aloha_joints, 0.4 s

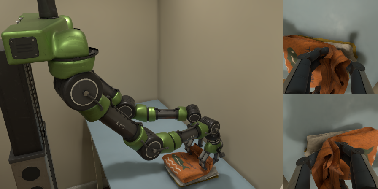R joints -12 33 57 -4 -67 -169, 654 -96 864, -28 -1 -96, -96 -4 28, 9, tips 0 -13 144, 12 13 146, -12 13 146. L joints -18 35 53 -9 -66 -158, 650 42 862, -28 0 -96, 96 4 -28, 7, tips 0 12 144, 12 -12 146, -12 -12 146. Torso joints 688. Base. Camera 43 -937 1693, 29 87 -39, 94 -33 -3
[-0.312, 0.618, 0.923, -0.163, -1.153, -2.750, 0.06, 0.000, 0.012, 0.144, 0.012, -0.012, 0.146, -0.012, -0.012, 0.146, -0.216, 0.575, 1.002, -0.075, -1.163, -2.949, 0.07, 0.000, -0.013, 0.144, 0.012, 0.013, 0.146, -0.012, 0.013, 0.146, 0.688, 0.000, 0.000, 0.000]

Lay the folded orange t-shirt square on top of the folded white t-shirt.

[-0.314, 0.593, 0.966, -0.180, -1.118, -2.743, 0.21, 0.000, 0.022, 0.145, 0.012, -0.021, 0.147, -0.012, -0.020, 0.147, -0.219, 0.544, 1.052, -0.090, -1.127, -2.940, 0.21, 0.000, -0.023, 0.146, 0.012, 0.022, 0.147, -0.012, 0.021, 0.147, 0.688, 0.000, 0.000, 0.000]
